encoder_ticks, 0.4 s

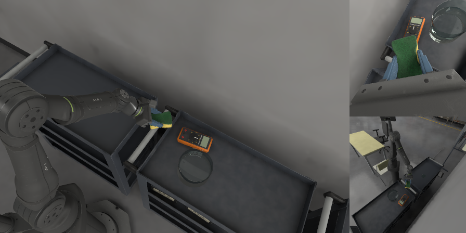R joints -43 23 110 -66 34 -79, 474 261 180, 68 -7 -73, -11 -99 0, 49. Camera 349 -269 1102, 18 49 -85, 97 -25 6
1563,2308,3295,1302,2441,1148,49

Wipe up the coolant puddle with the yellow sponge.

1417,2315,3285,1325,2489,1179,48
